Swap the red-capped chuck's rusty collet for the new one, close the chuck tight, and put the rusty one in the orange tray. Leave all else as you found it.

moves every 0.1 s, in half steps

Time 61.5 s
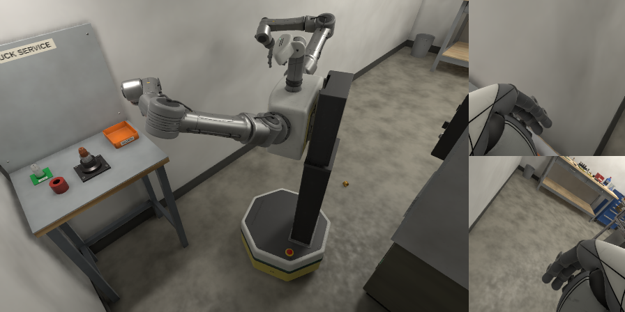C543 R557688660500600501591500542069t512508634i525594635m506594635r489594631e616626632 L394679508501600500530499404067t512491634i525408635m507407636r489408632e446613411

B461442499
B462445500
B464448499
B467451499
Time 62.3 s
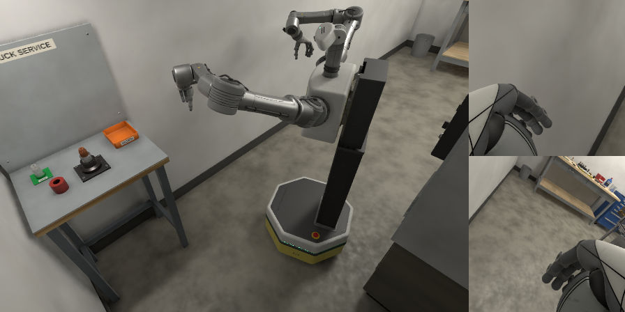C543 R600688686500600500591500542069t512508634i525594635m506594635r489594631e658626658 L436679535501600500529499404067t512491634i525408635m507407636r489408632e487614437

B485479500
B490485500
B495492500
hold
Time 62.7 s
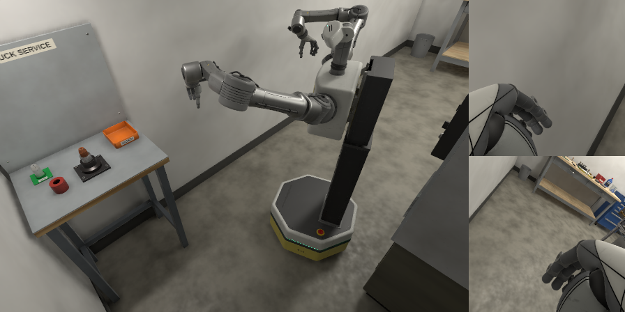C543 R607688690500600500591500542069t512508634i525594635m506594635r489594631e665626663 L443679539501600500529499404067t512491634i525408635m507407636r489408632e495614441

hold
hold
hold
hold
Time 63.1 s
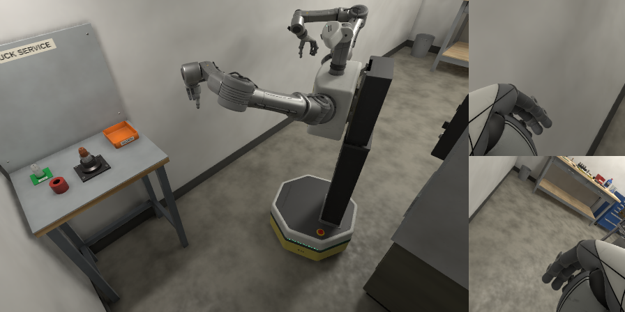C543 R606688690500600501591500542069t512508634i525594635m506594635r489594631e666626662 L443679539501600500529499404067t512491634i525408635m507407636r489408632e495613441

hold
hold
hold
R518518485496502499500
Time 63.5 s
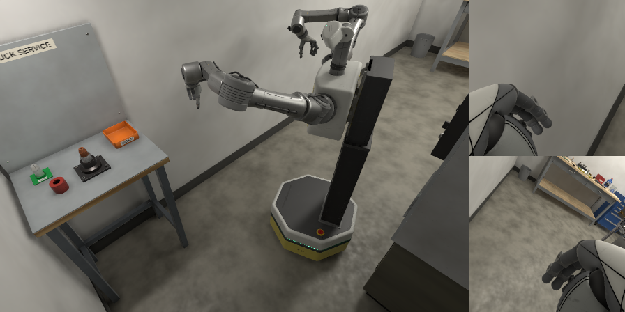C543 R606688690500600501591500542069t512508634i525594635m506594635r489594631e666626662 L443679539501600500529499404067t512491634i525408635m507407636r489408632e495613441

R537542471492502499500
R559566458488504498500
R572584448484504498500
R579594443482504495500
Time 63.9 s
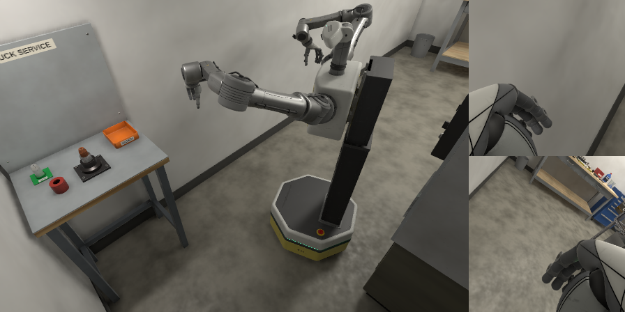C543 R617702682501600492592502539069t512508634i525594635m506594635r489594631e671624657 L443679539501600500529499404067t512491634i525408635m507407636r489408632e495613441

R581596441482506495500
R579594441482506495500e512496488
R580594439482504495500e509502495
R581596441482504495500
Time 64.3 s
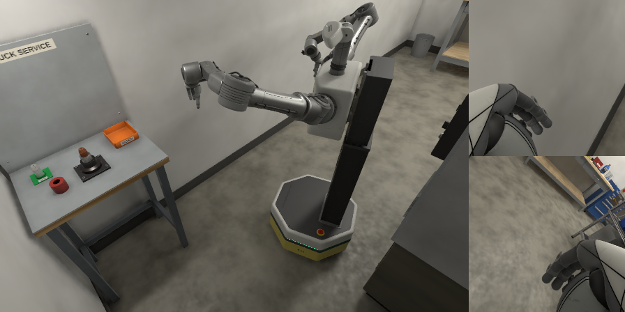C543 R634723669505598480593503536069t512508634i525594635m506594635r489594631e675622654 L443679539501600500529499404067t512491634i525408635m507407636r489408632e495613441

R581596441482506495500
R581596441482506495500
R579596441482504495500
R581596443483504493500
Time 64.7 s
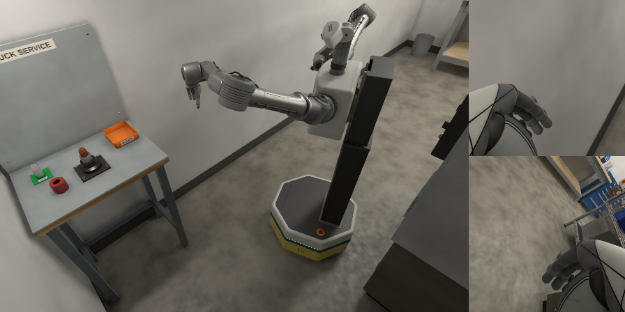C543 R652745657507594467595504532069t512508634i525594635m506594635r489594631e670625658 L443679539501600500529500404067t512491634i525408635m507407636r489408632e494613441

R581596443483506493500
R579596441483506493500
R579596441482504495500
R581596441485504494500
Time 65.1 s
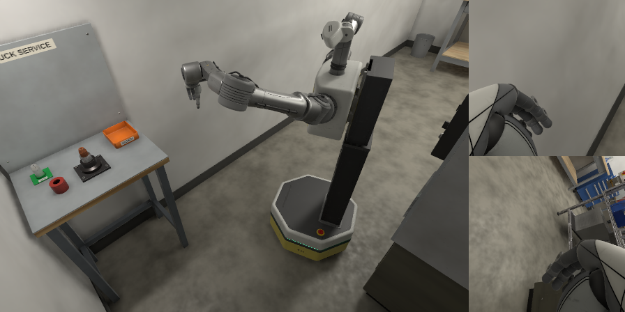C543 R669766644509588454596504528069t512508634i525594635m506594635r489594631e661638669 L443679539501600500529499404067t512491634i525408635m507407636r489408632e495613441

R581596441485504494500
R579596443485504494500
R579596441483504493500
R579598441483502493500
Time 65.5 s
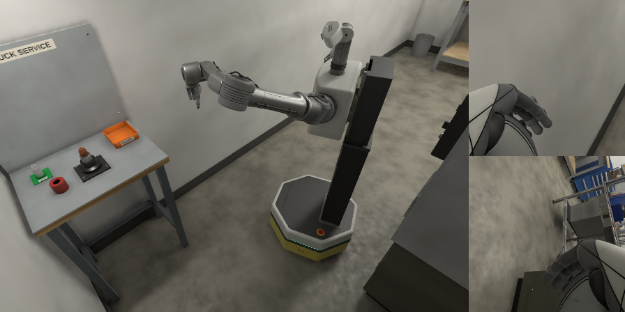C543 R686787631512581443597503524069t512508634i525594635m506594635r489594631e653663676 L443679539501600500529499404067t512491634i525408635m507407636r489408632e495613441

R579598441485502494500
R577592445487504494500
R570584450487504494500
R554568460491502495500
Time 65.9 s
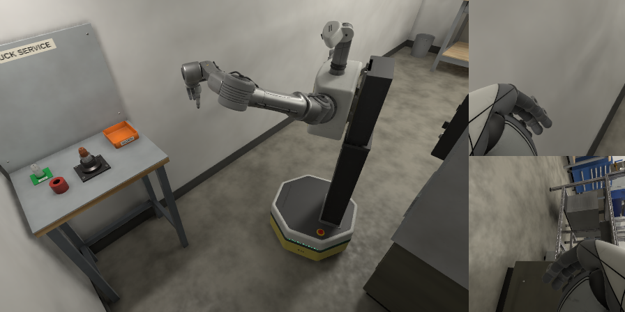C543 R703807620513573433598501521069t512508634i525594635m506594635r489594631e654689672 L443679539501600500529499404067t512491634i525408635m507407636r489408632e495613441

R539548469494500497500
R520524485498500498500
hold
R500500500
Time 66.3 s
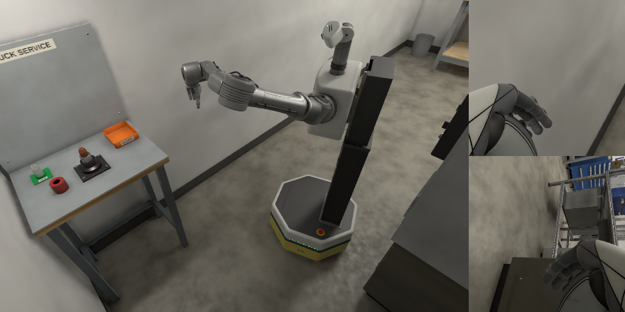C543 R708813615514571431598500520069t512508634i525594635m506594635r489594631e656697668 L443679539501600500529499404067t512491634i525408635m507407636r489408632e494613441

hold
hold
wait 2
R502498500
hold
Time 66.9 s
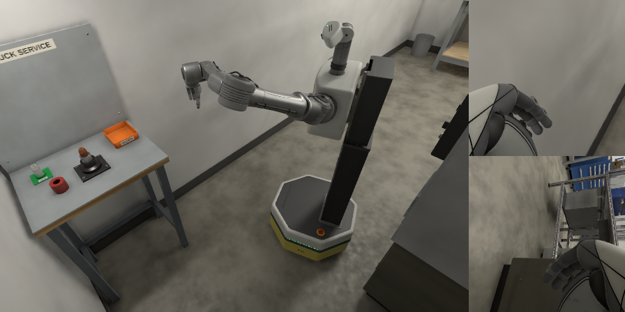C543 R708813616515571431598500520069t512508634i525594635m506594635r489594631e656697669 L443679539501600500529499404067t512491634i525408635m507407636r489408632e494613442

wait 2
Rt500499500i500501500
Rt499495501i500506501m500503501r500493499
Rt498489501i500509502m500509501r499470489
Rt498485500i501515500m500515501r500451463
Rt498487498i500509499m500515499r500458446
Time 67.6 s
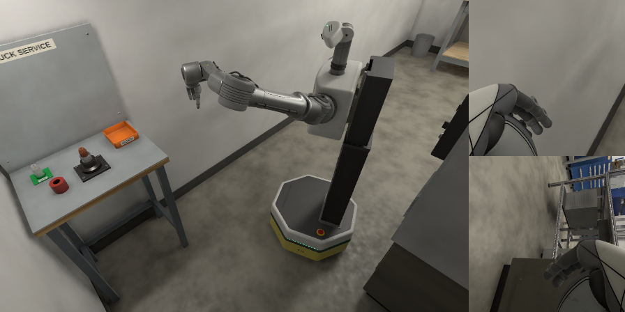C543 R708813616515571431598500520089t510498635i525604637m507602636r488563619e656697669 L443679539501600500529499404067t512491634i525408635m507407636r489408632e494613442

Ri500508498m500511499r502480453
Ri500504499m500505499r501497475
Rr501500493
Rr500500498
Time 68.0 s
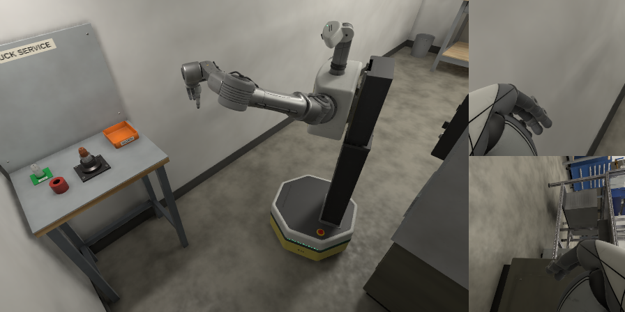C543 R708813616515571431598500520104t509490633i525613635m507613635r489543572e656697669 L443679539501600500529499404067t512491634i525408635m507407636r489408632e494613442

R500502498
R500506498e498506502 L502504498e500508502
R500512500e498512502 L502512498e500516502
R500518500e498518502 L501518496e500522502
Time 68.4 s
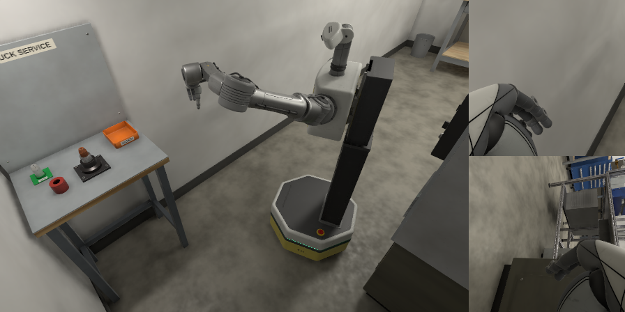C543 R708815616515571431598500520104t509490633i525612635m507613635r489543572e656699669 L443681539501600500529499404067t512491634i525408635m507407636r489408632e494615442

R500524498e500524500 L501524496e498526502
R500530498e500532500 L500530498e498534502
R502536498e500538500 L502538498e498540502
R500544500e498544500 L502544498e498542502
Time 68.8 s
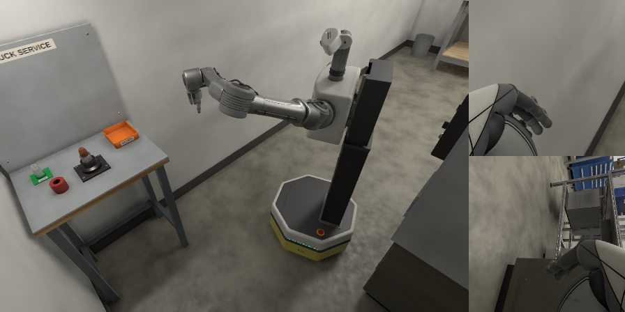C543 R708821616515571431598500520104t509490633i525612635m507613635r489543572e656706668 L443687539501600500529499404067t512491634i525408635m507407636r489408632e494622442

R500550498e500548498 L501548496e498544502
R500548498e500548498 L501548496e498546502
R502544498e500544500 L500546498e498546502
R500542500e498544500 L500542498e498544502
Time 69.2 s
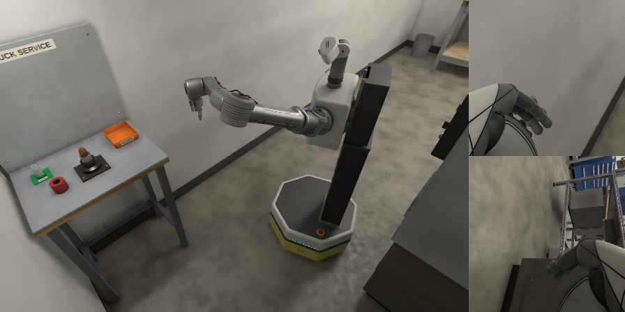C543 R708832616515571431598500520104t509490633i525612635m507613635r489543572e656716668 L443698539501600500529499404067t512491634i525408635m507407636r489408632e494631442

R500538500e498540502 L502538498e500542502
R500540500e500542502 L503540496e500542502
R500542498e500544500 L501542496e500544502
R500544498e500544500 L500542498e498546502
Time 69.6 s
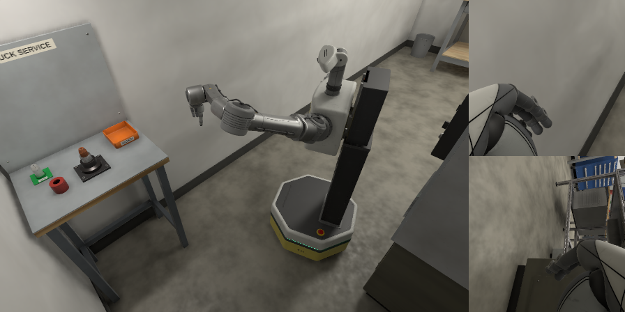C543 R708841616515571431598500520104t509490633i525612635m507613635r489543572e656725668 L443707539501600500529499404067t512491634i525408635m507407636r489408632e494640442

R500544500e500544500 L500544498e498546502
R500544500e500544500 L502544498e498546502
R500542498e500542500 L502540498e500544502
R502542498e498544500 L500542498e500544502
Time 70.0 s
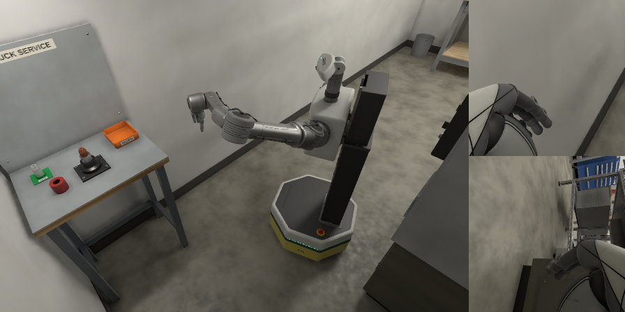C543 R708850616515571431598500520104t509490633i525612635m507613635r489543572e656734668 L443716539501600500529499404067t512491634i525408635m507407636r489408632e494649442

R502542500e498542502 L500542498e500544502
R500544500e500544500 L500544498e498546502
R500542500e500542500 L502542498e500544500
R500540498e500542502 L503540496e500542500
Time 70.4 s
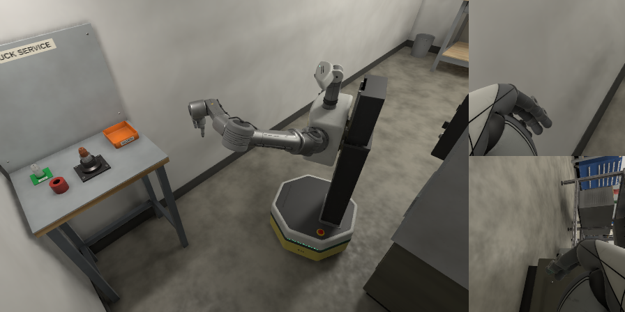C543 R708860616515571431598500520104t509490633i525612635m507613635r489543572e656744668 L443726539501600500529499404067t512491634i525408635m507407636r489408632e494659442

R500542498e498544500 L501542496e500544502
R500542500e498544500 L500542498e498544502
R500540500e500542500 L500540498e498542502
R500540500e500540500 L502538498e500542502
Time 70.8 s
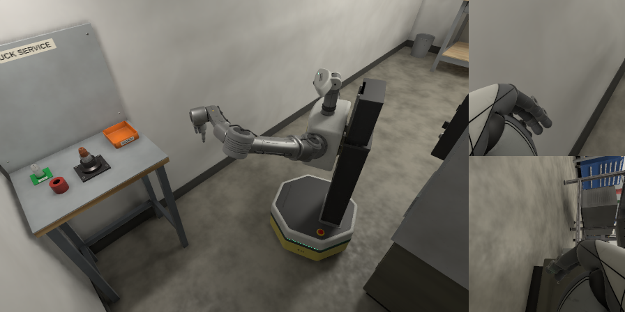C543 R708869616515571431598500520104t509490633i525612635m507613635r489543572e656753668 L443735539501600500529499404067t512491634i525408635m507407636r489408632e494668442

R500540498e500540502 L502538498e500544502
R500542498e500542502 L500542498e500546502
R500544500e500544500 L500544498e498546502
R500542500e500542500 L500542498e498544502
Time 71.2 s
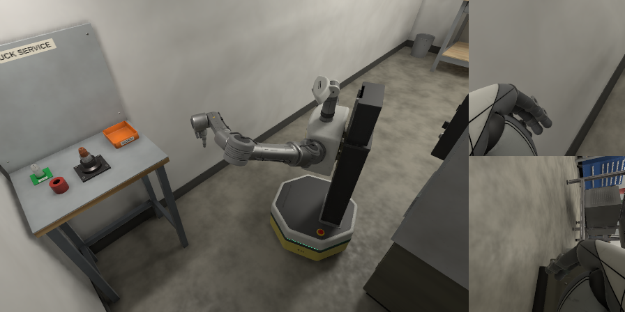C543 R708878616515571431598500520104t509490633i525612635m507613635r489543572e656762668 L443744539501600500529499404067t512491634i525408635m507407636r489408632e494677442

R500540500e498542500 L500540498e498542502
R502538498e498540500 L500538498e500540502
R500540500e500540500 L502540498e500540502
R500542500e500542500 L502540498e500542502
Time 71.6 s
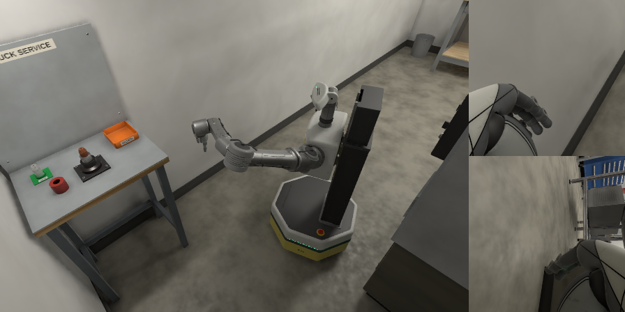C543 R708887616515571431598500520104t509490633i525612635m507613635r489543572e656771668 L443752539501600500529499404067t512491634i525408635m507407636r489408632e494686442

R500540500e500542500 L500540498e500544502
R500542498e500542500 L500542498e498546502
R500540500e500542500 L500540498e498544502
R500540500e498540500 L500540498e500542502
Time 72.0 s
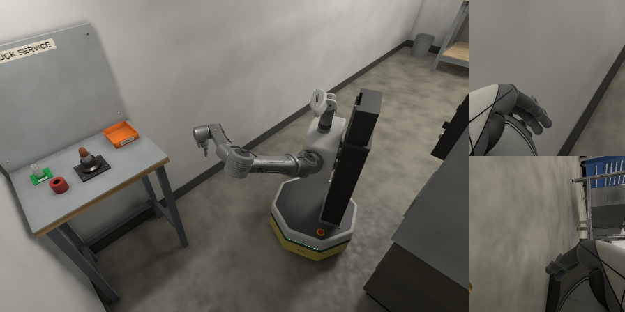C543 R708896616515571431598500520104t509490633i525612635m507613635r489543572e656780668 L443762539501600500529499404067t512491634i525408635m507407636r489408632e494695442

R500540500e498542500 L500540498e500542502
R500542498e500542500 L502542498e500542502
R500540500e500542500 L502540498e500544500
R500540500e500542500 L500540498e500544500
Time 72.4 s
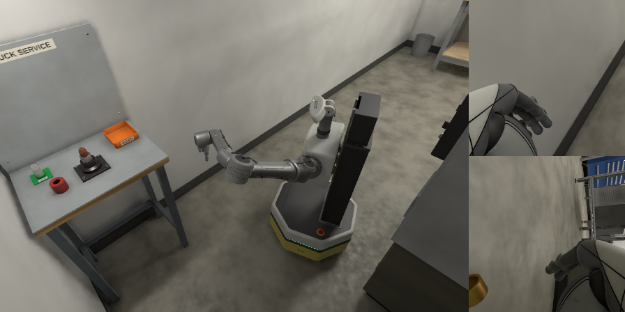C543 R708905616515571431598500520104t509490633i525612635m507613635r489543572e656789668 L443770539501600500529499404067t512491634i525408635m507407636r489408632e494704442

R500538500e500538502 L500538498e500542502
R500532498e499534504 L500532498e502540502
R500524500e499528504 L500524498e500534500
R500518500e498520502 L500518498e500524500
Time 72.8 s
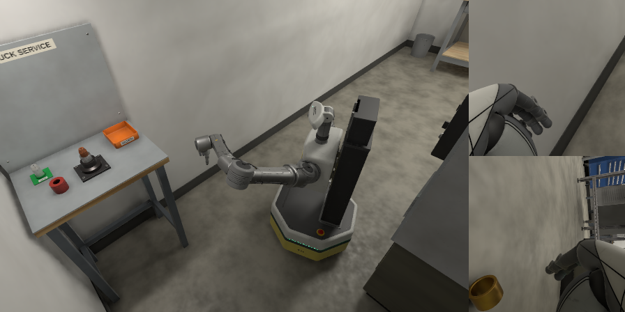C543 R708912616515571431598500520104t509490633i525612635m507613635r489543572e656796669 L443778539501600500529499404067t512491634i525408635m507407636r489408632e494712442

R502512500 L502510498e500512502
hold
hold
hold
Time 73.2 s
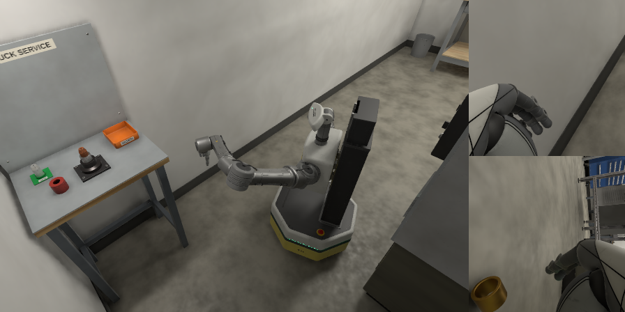C543 R708913616515571431598500520104t509490633i525612635m507613635r489543572e656797669 L443779539501600500529499404067t512491634i525408635m507407636r489408632e495713442

hold
R499518504500498500500t501506501i500497501m500496500
R499538508t501510501i500494500m500493500
R499554510500496502500t502512501i500491500m500490500 L500500500
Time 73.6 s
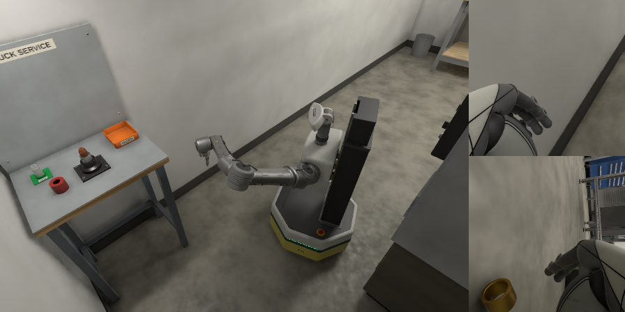C543 R708918617515571431598500521094t510498634i525607636m507608635r489543572e656801667 L443779539501600500529499404067t512491634i525408635m507407636r489408632e495713442

R499560510t502511500i500490499m500489500
R499558508500498500500t502511500i500490500m500489500
R499550506t502511500i500490500m500489500
R501538504502498500500t502511500i500489500m500489500
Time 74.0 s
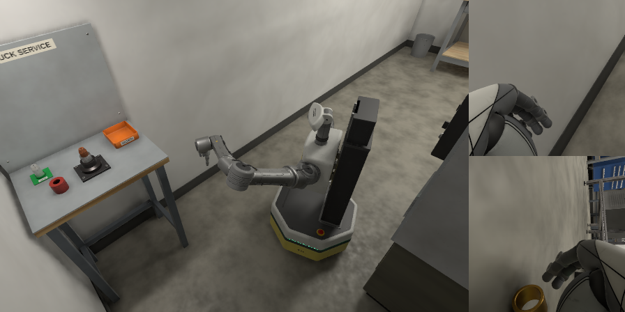C543 R708930618516570431597500523067t512511634i525594635m507594635r489543572e657811662 L443779539501600500529499404067t512491634i525408635m507407636r489408632e494713442

R500528502t502511500i500489500m500489500
R500518500t502510500i500489500m500489500
R500512500t501509500i500489500m500489500
R500508500t501508500i500489500m500489500
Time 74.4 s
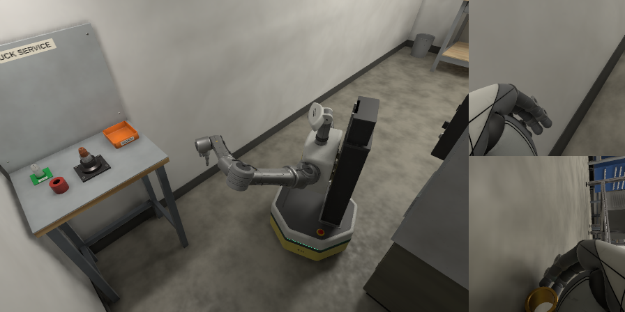C543 R708934618516571431597500523041t514523634i525581635m506580635r489543572e657814660 L443779539501600500529499404067t512491634i525408635m507407636r489408632e494713442

R500506500t501508500i500489500m500489500
Rt500501500i500500499m500500499
Rt501515496i499496498m500495497r500501497
Rt503530490i499490497m500488495r500500497
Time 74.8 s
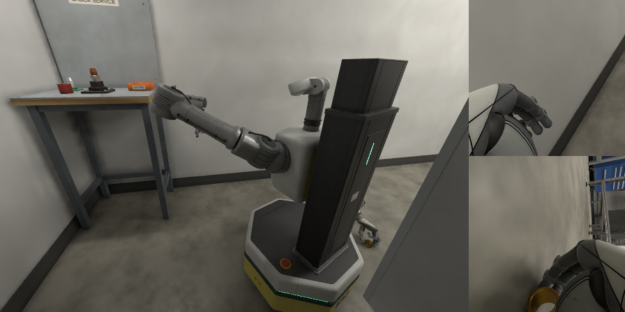C525 R714748455476571433594500467037t514525634i525577635m506578635r489543571e693629516 L448593531501600499473499404067t512491634i525408635m507407636r489408632e439528422

Rt503535487i498484496m500483494r500500497
R502496499t503533488r500500497
R502492499t503534487i498480495m499479493r500500497
R500484500t503534487r500500497
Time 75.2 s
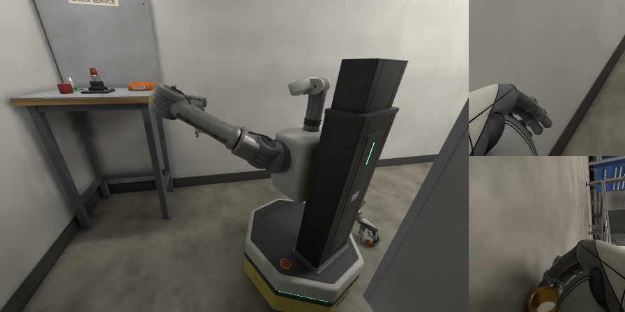C525 R714748454476571433594500467033t515527633i526576635m507578635r489544566e693629517 L448593531501600499473499404067t512491634i525408635m507407636r489408632e439528422

R500474500t503535487i498481495r500500497
R500458500t503535486r500501497
R501444502t503536486r500501497
R501434502t503536486r500501497
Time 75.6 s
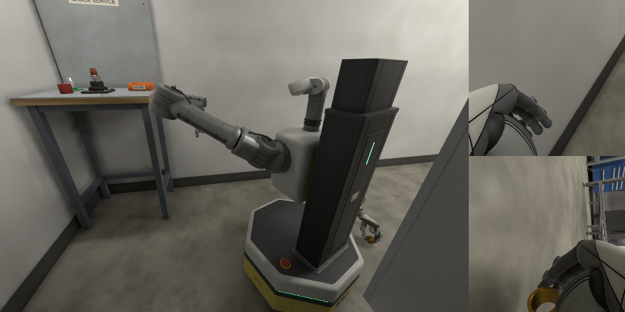C525 R714738455477571434594500467033t515527634i525575635m506577635r489545563e695622521 L448593531501600499473499404067t512491634i525408635m507407636r489408632e439528422

R500432500t503536486r500501498
R500442500t503536486r500501498
R499458498t503536486r500502499
R497478499t503536486
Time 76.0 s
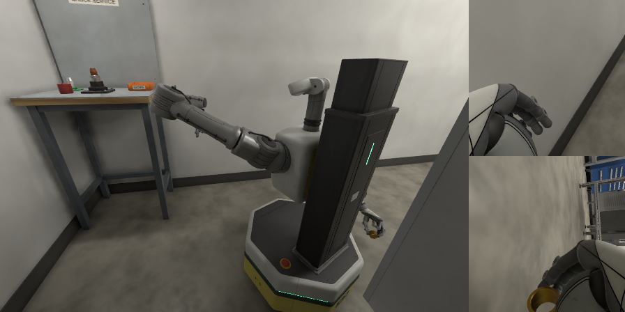C525 R714728455477571434594500467033t515527634i525575635m506577635r489546560e698611525 L448593531501600499473499404067t512491634i525408635m507407636r489408632e439528422

Rt503536486
R502498499t503536486
Rt503536486
Rt503536486
Rt503536486
R500496500t503536486 L499498498
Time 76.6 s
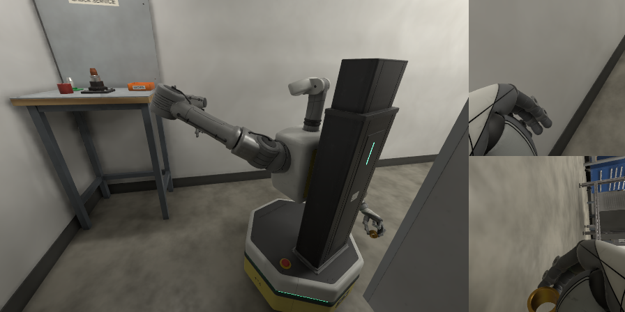C525 R714727455476571433594500467033t515527634i525575635m506577635r489547560e698611525 L448593531501600499473499404067t512491634i525408635m507407636r489408632e439528422

R500492500t503536486e495496504 L499492498e498496501
R500486500t503536486e495488504 L501486497e498488501
R500480500t503536486e496482502 L501480497e501480502
R500474500t503536486e500474500 L499474498e501474502
